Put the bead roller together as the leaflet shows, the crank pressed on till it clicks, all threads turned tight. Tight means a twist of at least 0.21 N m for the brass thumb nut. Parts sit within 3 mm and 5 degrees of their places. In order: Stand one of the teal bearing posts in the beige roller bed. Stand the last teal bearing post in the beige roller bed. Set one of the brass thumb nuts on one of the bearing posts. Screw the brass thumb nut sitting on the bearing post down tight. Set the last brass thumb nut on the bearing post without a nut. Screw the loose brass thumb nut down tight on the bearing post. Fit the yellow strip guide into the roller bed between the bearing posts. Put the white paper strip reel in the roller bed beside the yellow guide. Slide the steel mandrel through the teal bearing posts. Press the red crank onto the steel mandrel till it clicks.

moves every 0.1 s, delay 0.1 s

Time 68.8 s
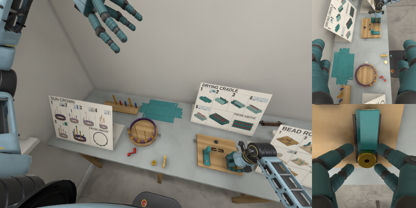C547 R606672293500600500598500479030t519478631i519525631m481525631r481475631e604606217 L482523337573568494482510402111t519566631i519434631m481434631r481566631e404538300

R495500477
R491500477i500494499
R491500479i500492499
R510500483i500490498
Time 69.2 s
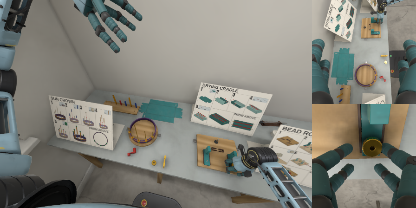C547 R605672287500600500598500479039t519476631i519531632m481525631r481475631e604604211 L482523337573568493482510402111t519566631i519434631m481434631r481566631e404538300

R530500487i500490498e508491492
R531500496i500497499
R518500506i500501500
R507499515i500503501
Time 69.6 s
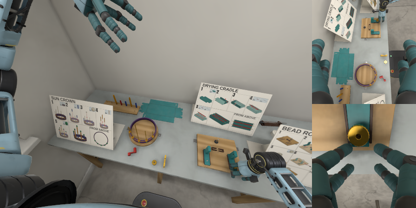C547 R612673284500600500598500479030t519475631i519522630m481525631r481475631e607602210 L482523337573568493482510402111t519566631i519434631m481434631r481566631e404538300

R503499521
R504499519
Rt501507499
Rt501509499
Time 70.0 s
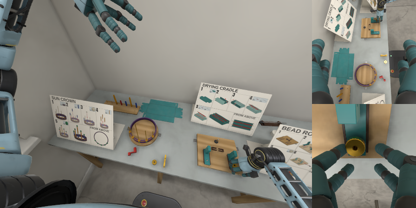C547 R613672290499600500598500479039t518469632i519524631m481525631r481475631e607604215 L482523337573568494482510402111t519566631i519434631m481434631r481566631e405538301

Rt501509499
Rt500510498
Rt500510498
R504500500t500511498
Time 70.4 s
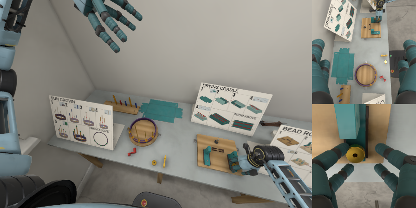C547 R613672290499600500598501479037t519471632i519524631m481525631r481475631e607604215 L482523337573568494482510402111t519566631i519434631m481434631r481566631e404538300

R509500504
R501500508t499512497
R479500510e491509511
R468499506t499510497
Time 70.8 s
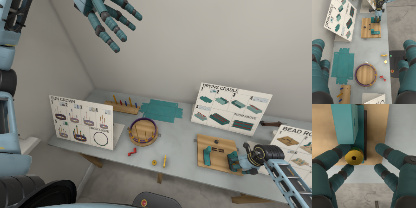C547 R613673292500600500598500479031t519477631i519524631m481525631r481475631e606604217 L482523337573568493482510402111t519566631i519434631m481434631r481566631e404538300

R475499498t499503499
R488499488t500495502
R495500480t500492502
R493500476
